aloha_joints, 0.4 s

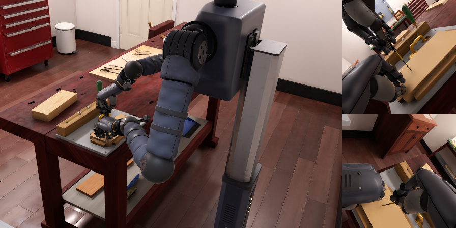R joints 44 17 -78 101 19 -70 51, 461 62 114, 0 1 -100, 86 51 0, 0, tips 13 48 121, 24 44 123, 4 53 125, -12 47 122, -27 49 109. L joints -6 30 -40 108 -22 -33 48, 433 99 38, 36 -13 -92, -87 32 -38, 1, tips 15 -39 124, 21 -55 126, 4 -55 125, -12 -56 122, -28 -58 109. Torso joints 916. Base. Camera -295 1071 848, 36 -79 -50, -89 -46 7
[-0.108, 0.529, -0.706, 1.891, -0.386, -0.573, 0.844, 0.02, 0.015, -0.039, 0.124, 0.021, -0.055, 0.126, 0.004, -0.055, 0.125, -0.012, -0.056, 0.122, -0.028, -0.058, 0.109, 0.776, 0.301, -1.356, 1.769, 0.336, -1.213, 0.893, 0.00, 0.013, 0.048, 0.121, 0.024, 0.044, 0.123, 0.004, 0.053, 0.125, -0.012, 0.047, 0.122, -0.027, 0.049, 0.109, 0.916, 0.000, 0.000, 0.000]

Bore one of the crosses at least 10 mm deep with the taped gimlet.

[-0.111, 0.522, -0.709, 1.873, -0.391, -0.569, 0.845, 0.21, 0.017, -0.020, 0.127, 0.021, -0.055, 0.125, 0.004, -0.055, 0.125, -0.012, -0.056, 0.122, -0.028, -0.058, 0.109, 0.694, 0.179, -1.299, 1.734, 0.117, -1.499, 1.201, 0.00, 0.013, 0.047, 0.121, 0.024, 0.045, 0.124, 0.004, 0.054, 0.125, -0.012, 0.048, 0.122, -0.027, 0.050, 0.109, 0.915, 0.000, 0.000, 0.000]
